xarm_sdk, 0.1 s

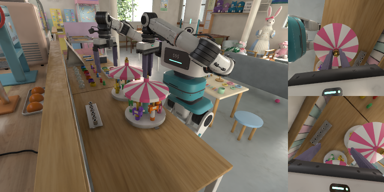R 490 -218 269, 0 0 -100, -93 -38 0, 128. L 366 7 270, 0 0 -100, 96 27 0, 26. Base. Camera 826 596 549, -53 -70 -48, -81 59 2
right.set_servo_cartesian([489.7, -217.6, 269.5, 179.8, 0.1, -67.9])
right.set_gripper_position(850)
left.set_servo_cartesian([365.6, 7.1, 269.8, 179.9, 0.3, 105.9])
left.set_gripper_position(174)
base.move(0.0, 0.0, 0.0)

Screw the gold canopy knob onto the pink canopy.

right.set_servo_cartesian([489.9, -217.6, 269.5, 179.8, 0.1, -67.9])
left.set_servo_cartesian([366.1, 7.9, 266.9, 180.2, -0.1, 105.9])
left.set_gripper_position(266)
